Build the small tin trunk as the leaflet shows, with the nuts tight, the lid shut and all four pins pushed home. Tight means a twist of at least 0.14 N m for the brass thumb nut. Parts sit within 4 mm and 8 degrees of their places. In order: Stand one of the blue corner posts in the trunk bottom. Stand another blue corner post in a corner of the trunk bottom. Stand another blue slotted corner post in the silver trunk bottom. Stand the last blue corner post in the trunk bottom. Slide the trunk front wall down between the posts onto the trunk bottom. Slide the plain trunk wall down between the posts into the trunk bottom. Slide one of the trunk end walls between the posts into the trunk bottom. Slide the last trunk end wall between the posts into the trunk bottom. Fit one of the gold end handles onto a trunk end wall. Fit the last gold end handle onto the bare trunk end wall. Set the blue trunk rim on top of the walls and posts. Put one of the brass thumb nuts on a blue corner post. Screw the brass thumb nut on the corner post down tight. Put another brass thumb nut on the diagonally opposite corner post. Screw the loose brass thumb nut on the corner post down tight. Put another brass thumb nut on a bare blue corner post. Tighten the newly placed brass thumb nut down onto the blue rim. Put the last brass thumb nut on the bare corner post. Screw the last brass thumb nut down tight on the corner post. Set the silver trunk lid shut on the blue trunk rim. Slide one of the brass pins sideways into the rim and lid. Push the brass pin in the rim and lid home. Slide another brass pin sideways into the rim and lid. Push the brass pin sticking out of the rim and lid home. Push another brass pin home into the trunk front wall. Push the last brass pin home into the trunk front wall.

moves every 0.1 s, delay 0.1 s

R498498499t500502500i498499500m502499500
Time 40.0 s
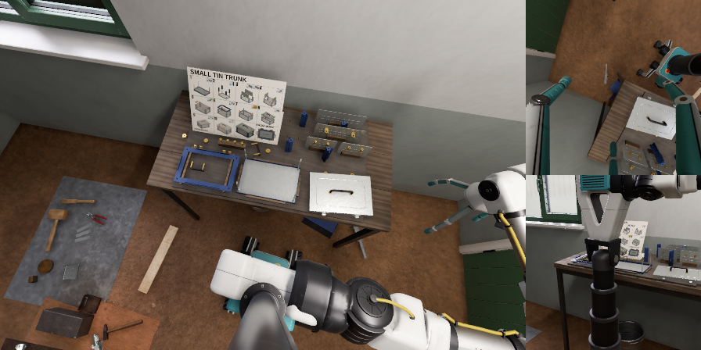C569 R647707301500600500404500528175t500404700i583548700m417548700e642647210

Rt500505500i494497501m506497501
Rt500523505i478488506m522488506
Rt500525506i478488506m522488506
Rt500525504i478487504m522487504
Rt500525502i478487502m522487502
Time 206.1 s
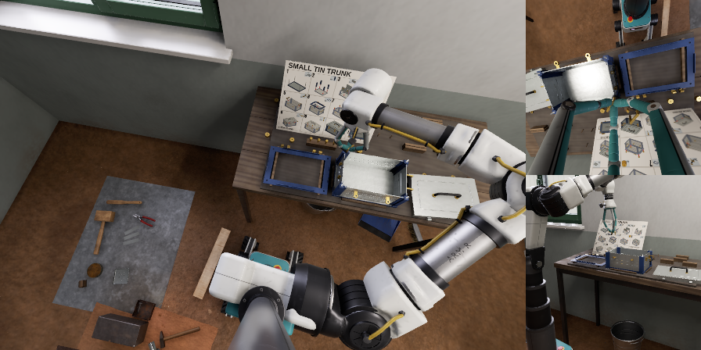C569 R574701355513599496446510584001t500491699i505504698m496504698e616606285

R484525476507545493500m510488494
R485534477507540494500
R486541478506535495500
R489545483505526496500e501521515
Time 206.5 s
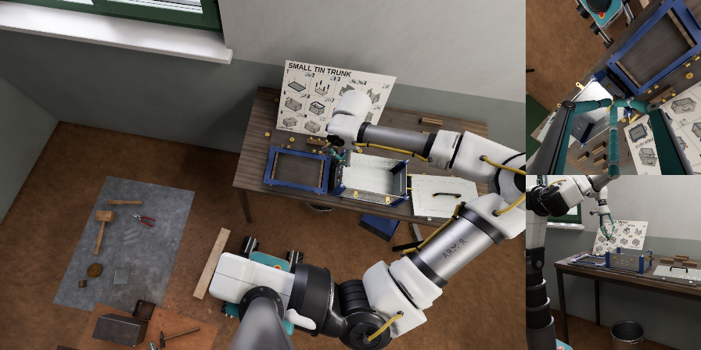C569 R569711347519598496497504600001t500491699i505504698m496503698e612603287

R493541489504518498500e506528514
R498533494502510499500e508526510
R502522497502505500500
R502512498501502500500
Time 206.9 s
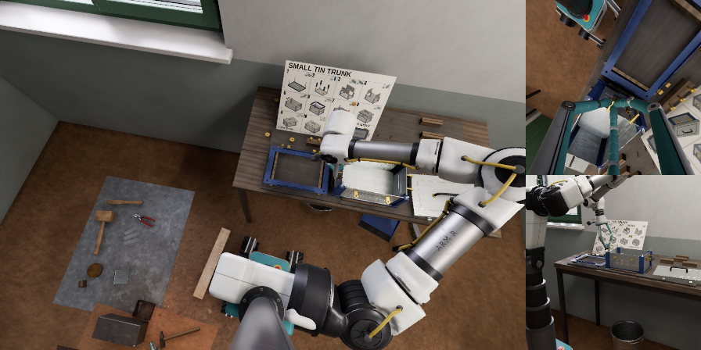C569 R568725343521598496518500598001t500491699i505504698m495503698e613610292

Rt501515494i491489495m509488494
hold
hold
hold
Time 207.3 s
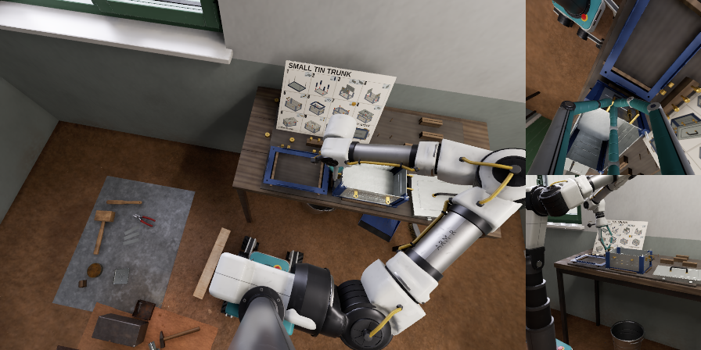C569 R568728343521598496519500598001t500491699i505503698m496503698e614612293

R499498499
R499498499500500499500
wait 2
R499499500500500500500
R501499500500501501500
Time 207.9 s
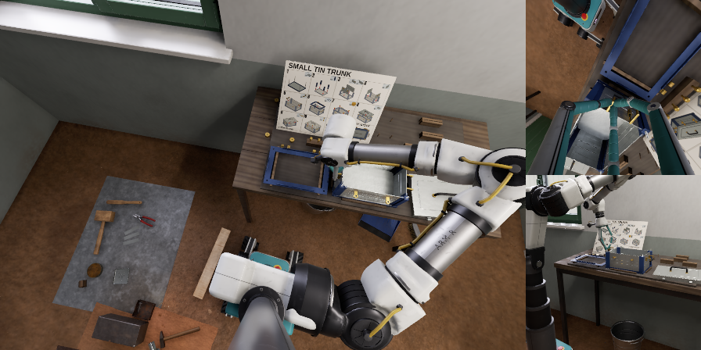C569 R568727343521598496519500598001t500491699i505503698m496503698e613612293

R503500501499501503500t501515494i492489495m508488495
hold
R501500501
hold
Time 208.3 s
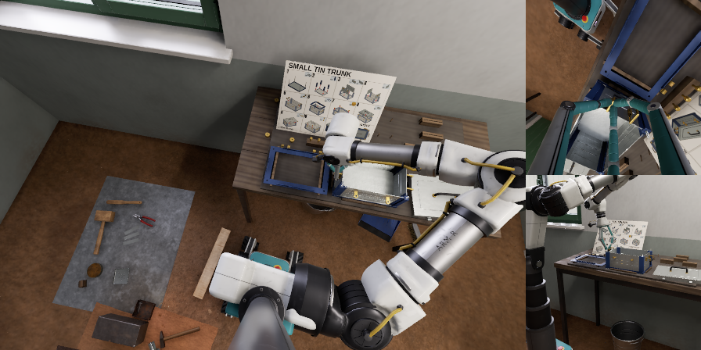C569 R569728343519598495520501598001t500491699i505503698m495503698e615613292

hold
R498500499
hold
R499502499e503506500
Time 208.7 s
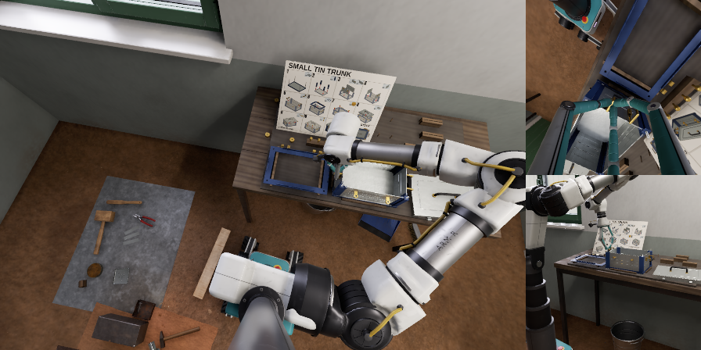C569 R569728344519598495520501598001t500490699i505503698m495503698e615613292

R499502500e505510500
R499503500e507514500
R499504499e507514500
R499505499500500498500e505513502
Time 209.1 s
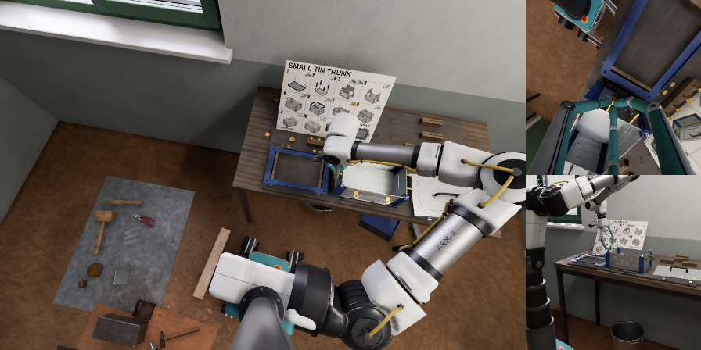C569 R569729344519598495520501598001t500490699i505503698m495503698e616615292

R499505499500500497500t501516494m507488495e500507504
R498506499
R498506499
R498506499
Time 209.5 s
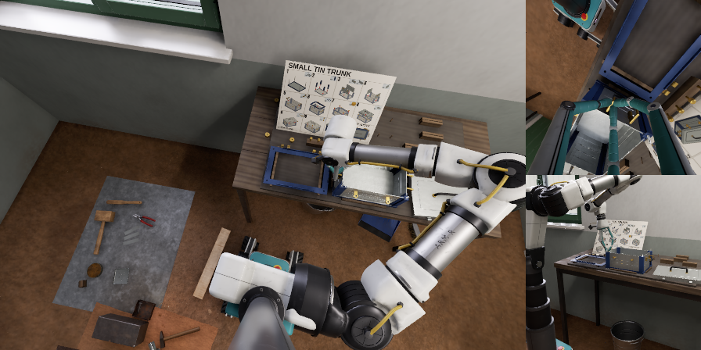C569 R570731343521598495520501598001t500491699i505503698m495503698e616618293

R499505500
R499503500
R499501499
hold
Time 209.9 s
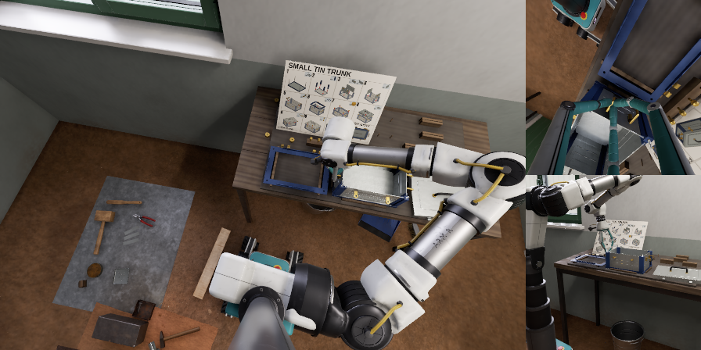C569 R570733344521598495520501598001t500490699i505503698m495503698e616619294

hold
hold
R498499500t501513495i493491496m507490496
R497499500t500506498i497496498m502495498
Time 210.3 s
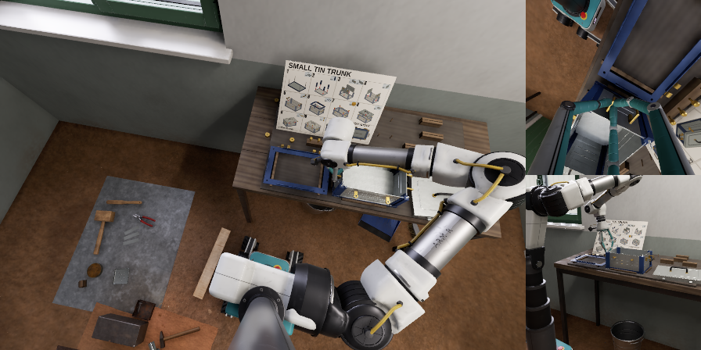C569 R570733343521598495520501598001t500490699i505503698m495503698e616619294

Rt500499500i501500500m499500500
Rt500499500i501501500m499501500
Rt500499500i502501500m499501500
R499499499t500499500i502501500m498501500
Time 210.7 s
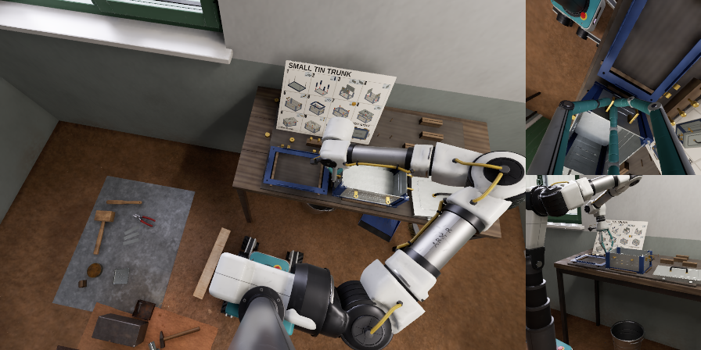C569 R569734344521598495520501598005t500488699i506504698m494504698e615620295

Rt500498500
hold
R498497499t500499500i502501500m497501500
R497489499i503501501m497501501
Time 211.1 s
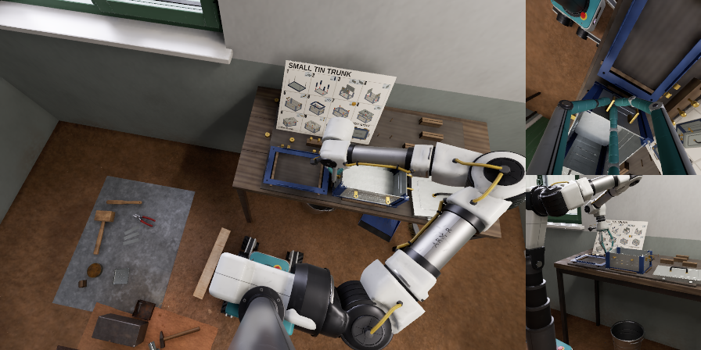C569 R569734344521598495520501598009t500486699i508505698m492505698e616620295

R495481500i503501501m497501501
R490478502501503500500m498501501
R485481504502507500500
R478490507503515501500i501501500
